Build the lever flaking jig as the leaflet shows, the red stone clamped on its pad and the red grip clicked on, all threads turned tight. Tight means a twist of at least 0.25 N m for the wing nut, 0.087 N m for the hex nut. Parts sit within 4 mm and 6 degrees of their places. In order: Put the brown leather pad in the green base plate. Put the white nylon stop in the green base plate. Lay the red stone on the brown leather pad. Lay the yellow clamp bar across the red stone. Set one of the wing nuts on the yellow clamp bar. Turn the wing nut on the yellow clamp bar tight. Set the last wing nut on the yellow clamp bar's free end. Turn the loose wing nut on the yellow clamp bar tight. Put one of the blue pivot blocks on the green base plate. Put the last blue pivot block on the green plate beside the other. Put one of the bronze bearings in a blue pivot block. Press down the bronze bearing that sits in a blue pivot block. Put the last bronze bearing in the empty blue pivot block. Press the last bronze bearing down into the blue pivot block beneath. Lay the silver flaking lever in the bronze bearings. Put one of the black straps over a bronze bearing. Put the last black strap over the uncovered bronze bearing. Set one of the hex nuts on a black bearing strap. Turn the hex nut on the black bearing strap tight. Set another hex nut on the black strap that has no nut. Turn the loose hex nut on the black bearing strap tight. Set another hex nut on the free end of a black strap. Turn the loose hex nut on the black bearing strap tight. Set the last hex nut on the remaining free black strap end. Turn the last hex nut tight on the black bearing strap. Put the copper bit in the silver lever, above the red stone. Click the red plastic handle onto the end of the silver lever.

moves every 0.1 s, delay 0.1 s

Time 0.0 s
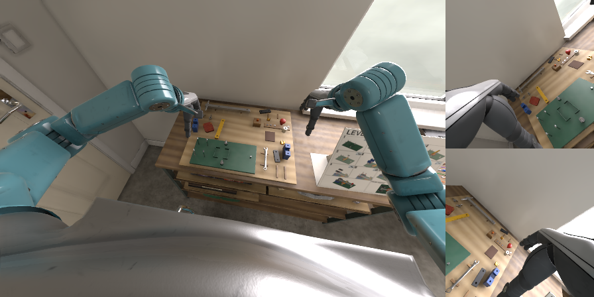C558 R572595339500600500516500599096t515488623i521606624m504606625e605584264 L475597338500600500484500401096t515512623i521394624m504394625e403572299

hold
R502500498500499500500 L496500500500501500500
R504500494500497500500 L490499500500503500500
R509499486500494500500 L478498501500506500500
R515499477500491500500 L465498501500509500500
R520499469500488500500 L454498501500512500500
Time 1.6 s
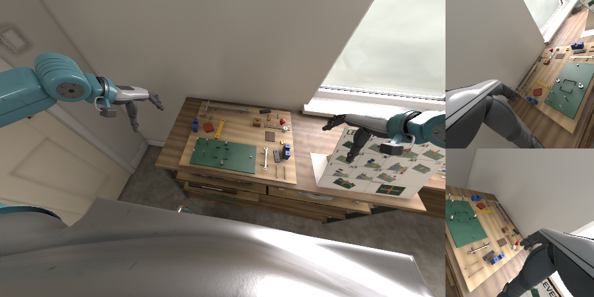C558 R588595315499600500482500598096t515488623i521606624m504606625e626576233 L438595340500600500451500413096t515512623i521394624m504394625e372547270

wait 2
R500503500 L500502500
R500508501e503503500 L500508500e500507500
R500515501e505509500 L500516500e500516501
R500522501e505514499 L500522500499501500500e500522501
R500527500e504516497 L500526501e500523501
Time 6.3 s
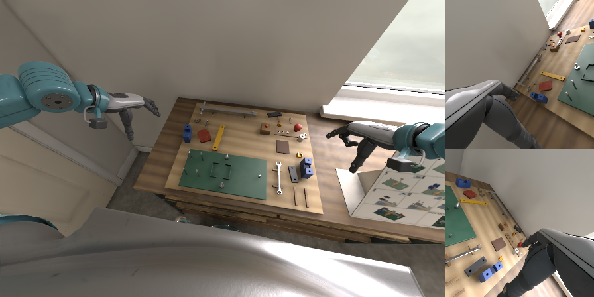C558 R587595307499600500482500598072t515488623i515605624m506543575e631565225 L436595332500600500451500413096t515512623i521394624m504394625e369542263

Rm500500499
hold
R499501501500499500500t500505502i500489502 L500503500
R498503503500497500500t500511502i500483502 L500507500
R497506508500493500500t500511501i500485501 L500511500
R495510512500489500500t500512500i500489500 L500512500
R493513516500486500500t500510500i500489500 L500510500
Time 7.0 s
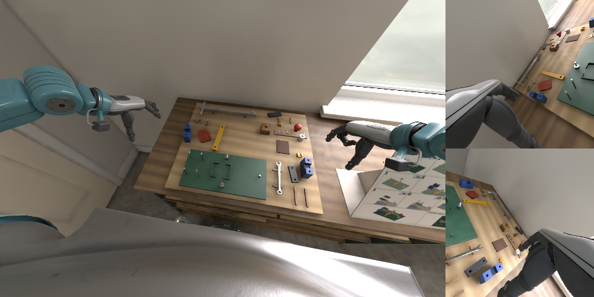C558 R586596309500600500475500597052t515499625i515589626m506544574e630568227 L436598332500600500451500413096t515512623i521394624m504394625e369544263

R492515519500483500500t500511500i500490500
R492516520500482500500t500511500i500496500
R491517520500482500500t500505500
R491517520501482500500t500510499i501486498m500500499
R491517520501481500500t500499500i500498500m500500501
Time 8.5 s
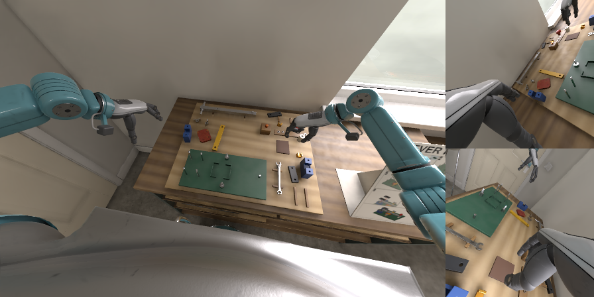C558 R572623340500600500405500532029t515516625i515577626m506544575e604579268 L436600332500600500451500413096t515512623i521394624m504394625e369544263

R494518514501487499500
R496515508501492499500
R499511503
R500505501500499500500
hold
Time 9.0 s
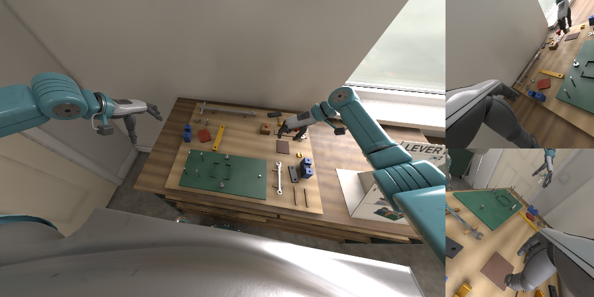C558 R570630345500600500401500516029t515516625i515577626m506544575e597578275 L436600332500600500451500413096t515512623i521394624m504394625e369544263

hold
hold
hold
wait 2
R500505498
R500511497
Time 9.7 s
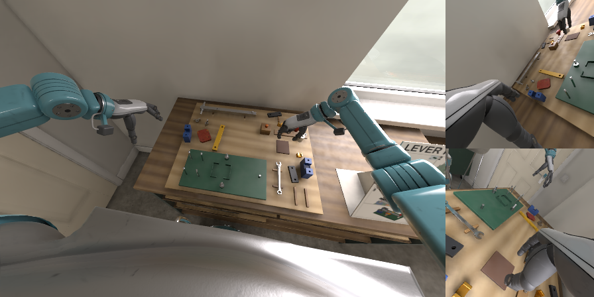C558 R570631345500600500401500516029t515516625i515577626m506544575e597578275 L436600332500600500451500413096t515512623i521394624m504394625e369544263

R500519495
R500523494
R500521495
R500514498
R500507499
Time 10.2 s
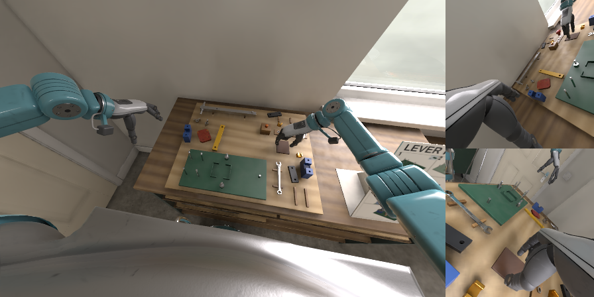C558 R570640343500600500401500516029t515516625i515577626m506544575e596582273 L436600332500600500451500413096t515512623i521394624m504394625e369544263

hold
R500500500
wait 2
R500501500
R500503500
R500504500
R500504500
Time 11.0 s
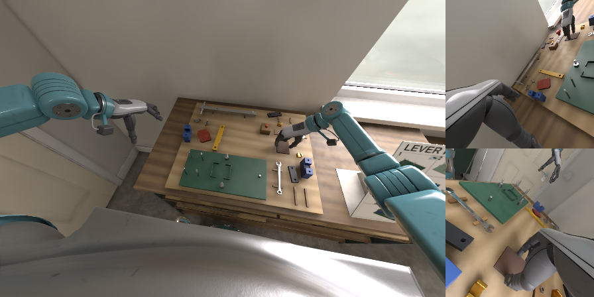C558 R570642343500600500401500516029t515516625i515577626m506544575e595582273 L436600332500600500451500413096t515512623i521394624m504394625e369544263

R500505500500500499500
R500500500500500500500
hold
hold
hold
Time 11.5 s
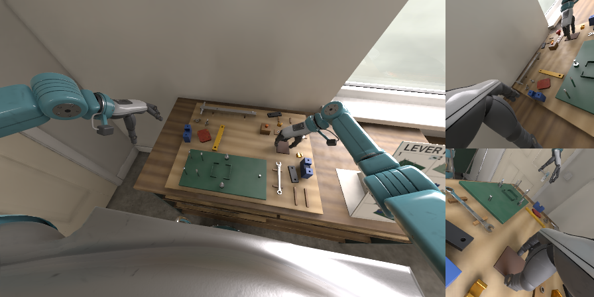C557 R570641343500600500401499516030t515516625i515577626m506544575e595582273 L436600332500600500451500413096t515512623i521394624m504394625e369544263

hold
hold
R500501500500500499500t499501500
hold
hold
R501502500
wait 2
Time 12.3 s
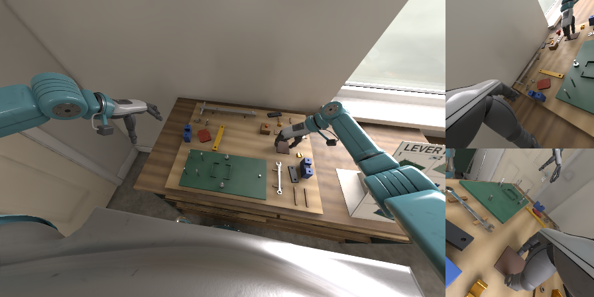C557 R570642343500600500401500516029t515516625i515578626m506544575e595582273 L436600332500600500451500413096t515512623i521394624m504394625e369544263

R500501500t500500499i500499499
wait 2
Ri499499500
Rt500501500
Rt500502501i500498501
Rt500504501i500496501
R500501500t500499500
R501502500t500499500i500494500
Ri500493500
R501502500
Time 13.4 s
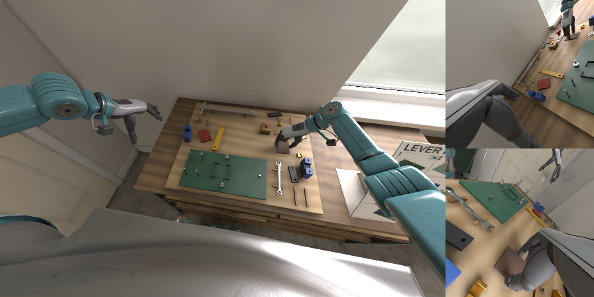C557 R570642343500600501401500516029t515515624i514575626m506543574e595582273 L436600332500600500451500413096t515512623i521394624m504394625e369544263

Ri500493500
R501502499i500492499
Ri501491499
R501502500i501492499
Rt500504500i501495499
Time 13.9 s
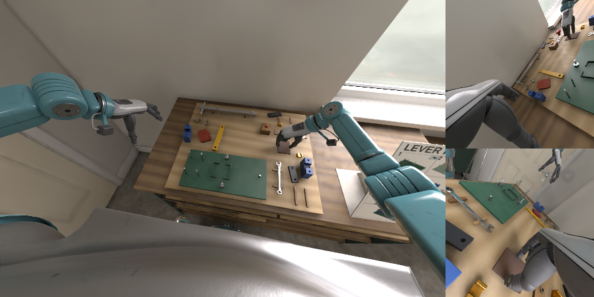C557 R570641343500600501401500516026t515515624i515569626m506543574e595582273 L436600332500600500451500413096t515512623i521394624m504394625e369544263

Rt501508499i501492498m500500498
R501501499t501512498i502490497m500500497
Rm500500497
Rm500500497
Rm500500497
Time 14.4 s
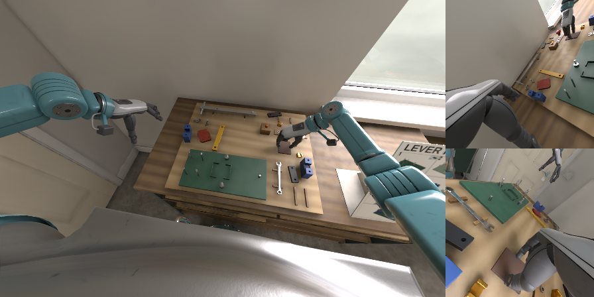C558 R570641343500600500401500516025t515516624i516568625m506544571e596582273 L436600332500600500451500413096t515512623i521394624m504394625e369544263

R500501500m500500497
hold
R500498500m500500497
R500494500
R500486500m500500497
R500475500
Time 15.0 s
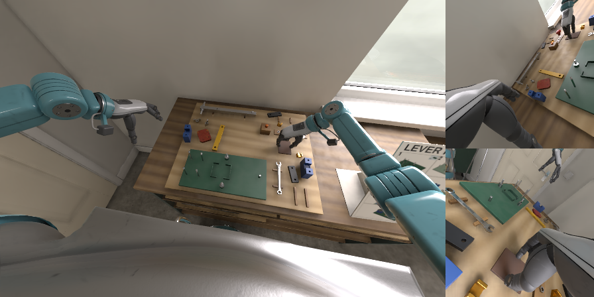C558 R570640343500600500401500516025t515516624i516569625m506544566e597582273 L436600332500600500451500413096t515512623i521394624m504394625e369544263

R495468499500503500500m500501497
R487467495500508500500
R479474491500513500500
R474486489500517501500
R471496488500519501500
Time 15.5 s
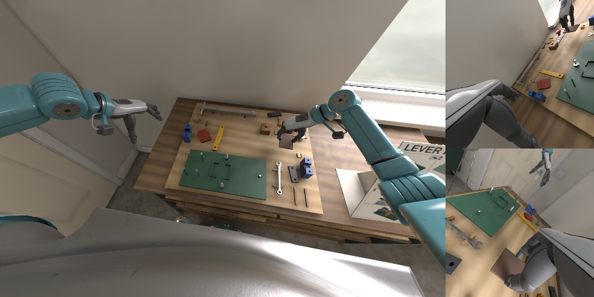C558 R564625340501600501404501529026t515516624i516569625m506545563e602583266 L436600332500600500451500413096t515512623i521394624m504394625e369544263

R470500488500519501500
R470500488500518501500
R471500488500519500500
R471500488500519500500
R470500488499519501500
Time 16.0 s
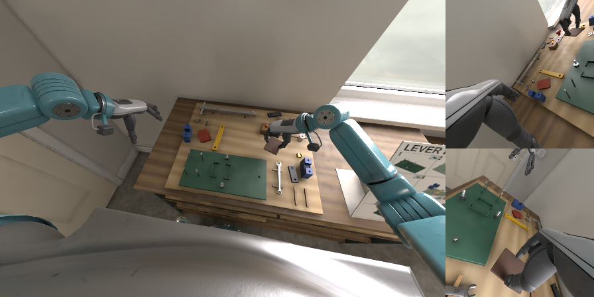C558 R548625334501600501420500560026t515516624i516568625m506545563e601590259 L436600332500600500451500413096t515512623i521394624m504394625e369544263

R470500488499518501500
R471500487500518500500
R471500487500519500500
R471500488500519500500
R471500488500519500500
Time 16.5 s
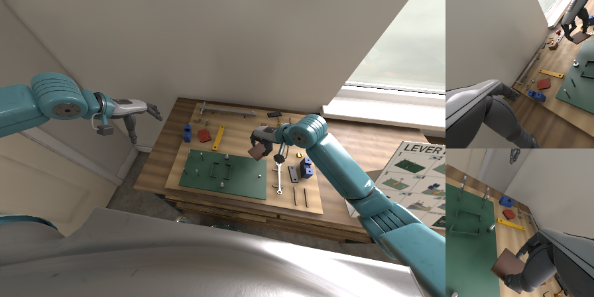C558 R533625327500600500445500583026t515516624i516568625m506545563e591598256 L436600332500600500451500413096t515512623i521394624m504394625e369544263

R471500488500519500500
R471500488500519500500
R471500488500519500500
R471500488500519500500
R470500488500518500500
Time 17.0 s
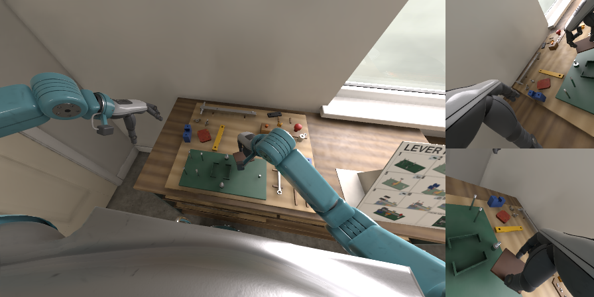C558 R519625321500600500473500596026t515516624i516568625m506545563e578604255 L436600332500600500451500413096t515512623i521394624m504394625e369544263

R471500488500518499500
R471501488500518499500
R473505489500517500500e468501500
R476513490500515500500e481498505
R483518493500511500500e493496508
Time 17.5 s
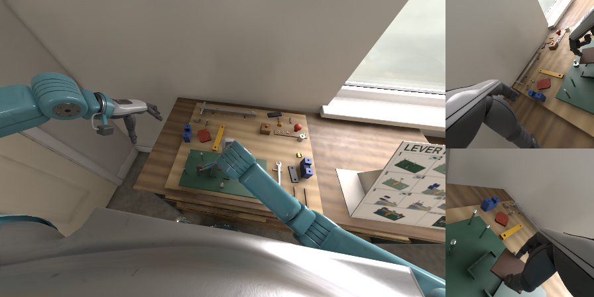C558 R504626315500600500506500600026t515516624i516568625m506545563e558607253 L436600332500600500451500413096t515512623i521394624m504394625e369544263

R492518497e501497506
R498513499500502500500e503499502
R500507500
hold
R500500500
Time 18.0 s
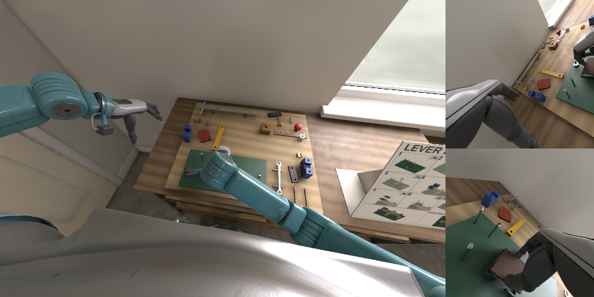C558 R499633313500600500517500599026t515516624i516568625m506545563e557606256 L436599332500600500451500413096t515512623i521394624m504394625e369544263

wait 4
R500500500500500501500
R501501500501500503500
R501503500501500504500
R501505500501500504500
R501506500501500504500
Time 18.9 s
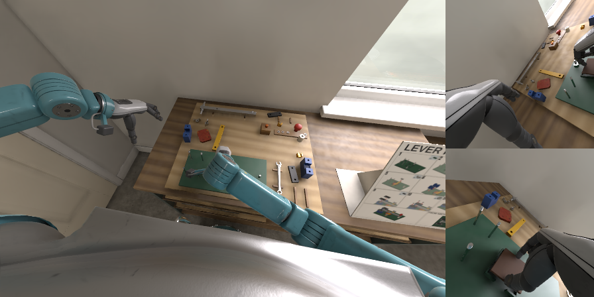C558 R499634313496600501517500599026t515516624i516568625m506545563e559607254 L436600332500600500451500413096t515512623i521394624m504394625e369544263

R501506500501500505500
R501506500500500504500
R500506500
R500506500
R500506500
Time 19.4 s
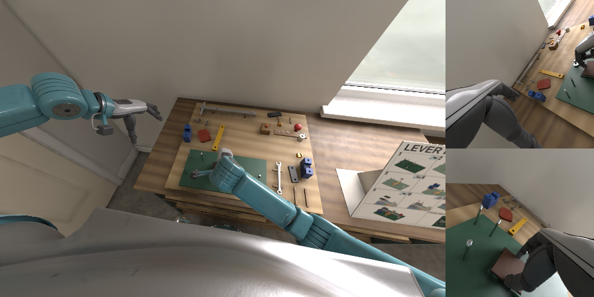C558 R499637313491600501517500599026t515516624i516568625m506545563e561608251 L436600332500600500451500413096t515512623i521394624m504394625e369544263

R500506499
hold
R500501500
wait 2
Rt500510499i500491498m500500501
Rt500505500i500499500m500499505
Rt500499500i499508500m500501507
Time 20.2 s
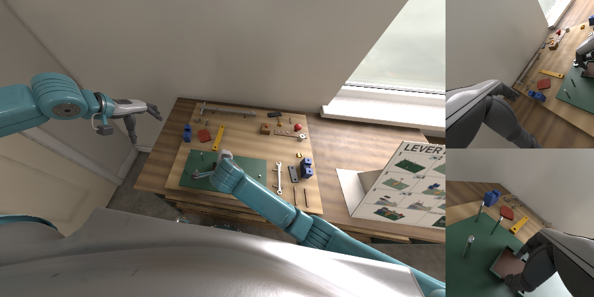C558 R499639313491600501517500599026t515516624i515569625m506545564e561608251 L436600332500600500451500413096t515512623i521394624m504394625e369544263

Rt500498500i500511500m500499509
Rt500496500i500512500m500498505
Rt500497500i500506500m500499504
hold
hold
Rt500499500
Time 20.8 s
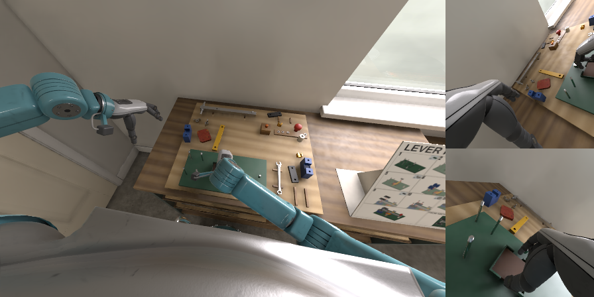C558 R499639313491600501517500599034t515513624i515580625m506543574e561608251 L436600332500600500451500413096t515512623i521394624m504394625e369544263

Ri500499500
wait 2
R500497500
R500492500
R500484500
R500475500
R500474500e498495510
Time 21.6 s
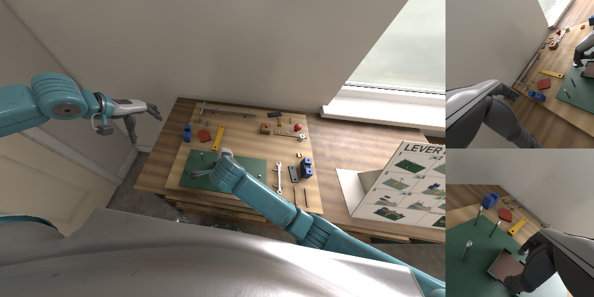C558 R500632313490600501517500599034t515513624i515580625m506543574e560607252 L436600332500600500451500413096t515512623i521394624m504394625e369544263

R500479500
R500487500
hold
hold
hold
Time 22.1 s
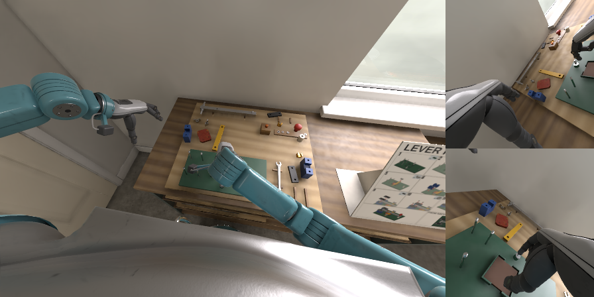C558 R500626313491600501517500599034t515513624i515580625m506543574e560606255 L436600332500600500451500413096t515512623i521394624m504394625e369544263

R505498502t500505500i500495500
R512497505
R524497510t500505500i500495500
R535499515500500499500t500504500i500496500
R543499518t500504500
R548500520500500498500t500502500i500497500
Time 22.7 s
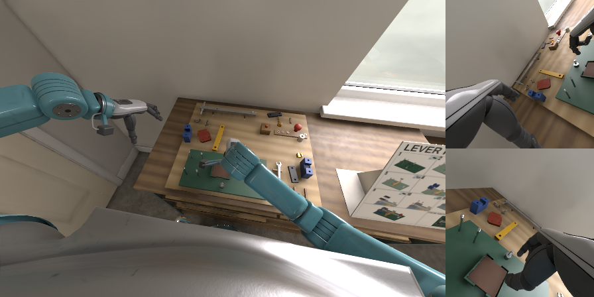C558 R509625317491600501516500599026t515518624i515574625m506543574e566606255 L436600332500600500451500413096t515512623i521394624m504394625e369544263

R550500521t500506499i500493499m500500498e536492501
R550500521500500498500t500501500i500499500m500500501e536490501
R550500521i500501500m500500501
R550500521500500499500
R550500521500500498500
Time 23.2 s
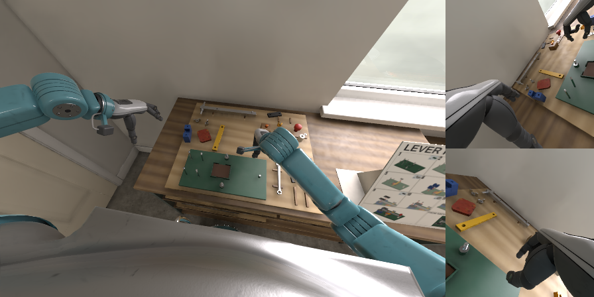C558 R537625329494600501516500599020t515522624i515571625m506543574e587601255 L436600332500600500451500413096t515512623i521394624m504394625e369544263

R550500520
R550500520500500499500
R550500521500500498500
R550500521
R550500521500500498500
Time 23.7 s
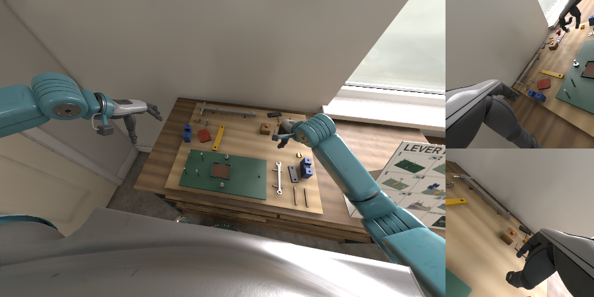C558 R564625340497600500516500599021t515522624i515572625m506543574e599594255 L436600332500600500451500413096t515512623i521394624m504394625e369544263

R550500521
R549500520500500499500
R545501518500500499500e514485505
R539504516500500498500
R527507511
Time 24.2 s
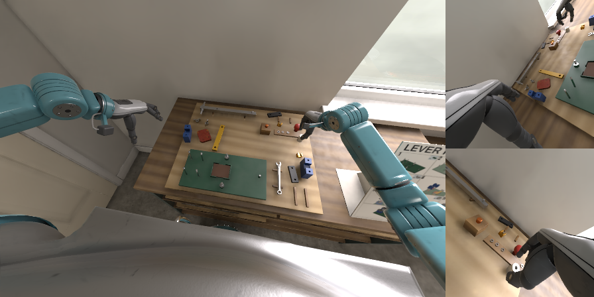C558 R589626350499600500516500599021t515522624i515572625m506543574e606587257 L436600332500600500451500413096t515512623i521394624m504394625e369544263

R514509506
R505506502
hold
hold
hold
hold
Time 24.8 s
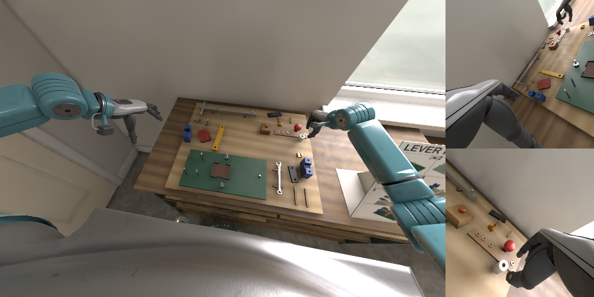C558 R595628353500600500516500599021t515522624i515572625m506543574e606586258 L436600332500600500451500413096t515512623i521394624m504394625e369544263

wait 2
R497504500
R494509500
R493514500500501500500
R494517501
R496519500
R499518500
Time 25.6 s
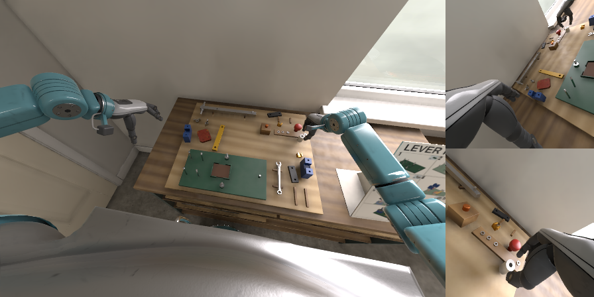C558 R592635353500600500517500599021t515522624i515572625m506543574e604589258 L436600332500600500451500413096t515512623i521394624m504394625e369544263

R500515500
R500511500
R500507500
hold
hold
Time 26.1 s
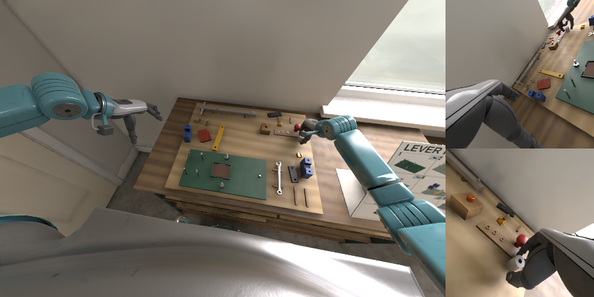C558 R592641353500600500517500599021t515522624i515572625m506543574e602590257 L436600332500600500451500413096t515512623i521394624m504394625e369544263

Rt500503500i500498500
Rt500505500i500496500
hold
Rt500504500i500495500
Rt500504500i500495500
Rt500504500i500495500
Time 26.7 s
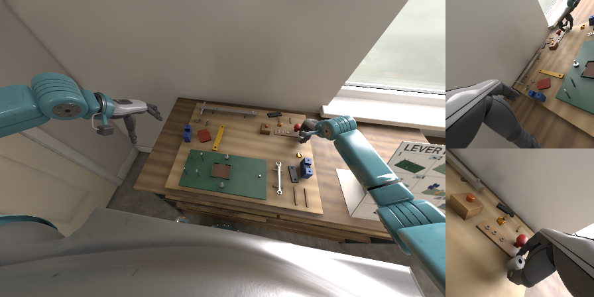C558 R592641353500600500517500599014t515527624i515569626m506543574e602590257 L436600332500600500451500413096t515512623i521394624m504394625e369544263

Rt500504500i500494500
Rt500504500i500494500
Rt500499500i501493499
Rt500502499
Rt501511497i502488496m500500498
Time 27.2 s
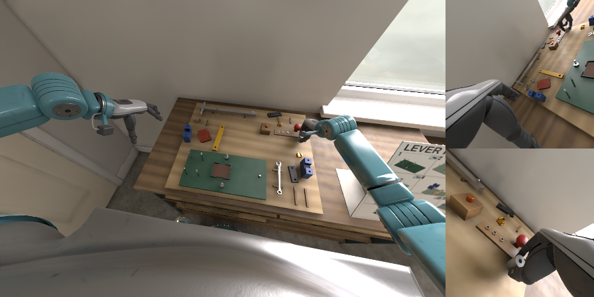C558 R592640353500600500517500599010t515529625i515564626m506543574e602590257 L436600332500600500451500413096t515512623i521394624m504394625e369544263

Rt502519494i503483494m500500497
Rt502520493i503481493m500500497
Rt502520493m500500497
Rt502519494m500500497
Ri502481493m500500497
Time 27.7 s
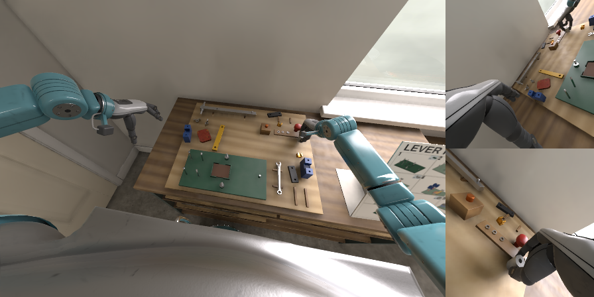C558 R592641353500600500517500599007t515531624i516563625m506543571e602590257 L436600332500600500451500413096t515512623i521394624m504394625e369544263

Rm500500497
hold
R500498500m500500497
R500493500
R499484499m500500497
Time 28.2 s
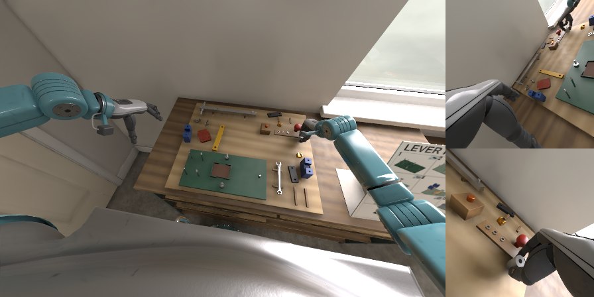C558 R592640353500600500517500599007t515531624i515562625m506544567e602590257 L436600332500600500451500413096t515512623i521394624m504394625e369544263

R497474497
R487474489
R472483477m500501499
R462493467
R459497464
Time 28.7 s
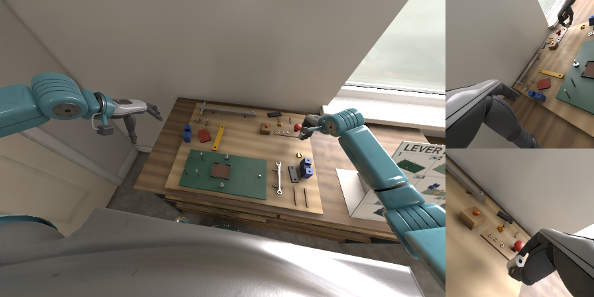C558 R586630348500600500517500599007t515531624i515562625m507544564e605590255 L436600332500600500451500413096t515512623i521394624m504394625e369544263

R458500464
R457501464
R457500464e492512487
R458500463
R458500464
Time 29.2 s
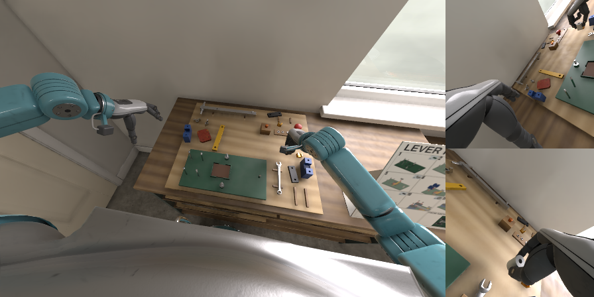C558 R562630327500600501517499599007t515531624i515562625m507544563e600599244 L436600332500600500451500413096t515512623i521394624m504394625e369544263

R458500464
R459500465
R463501467
R471503475
R481505484
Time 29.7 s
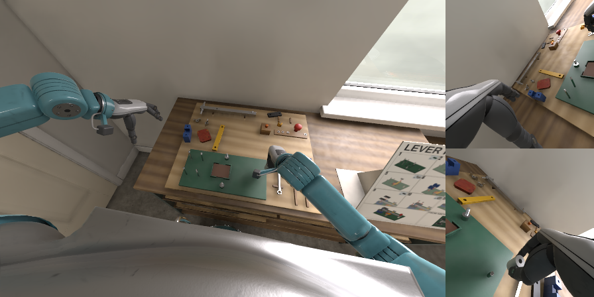C558 R541630308500600501517499599007t515531624i515562625m507545563e590606239 L436600332500600500451500413096t515512623i521394624m504394625e369544263

R490505492
R496503497
R499500499500499500500
R500500500
hold
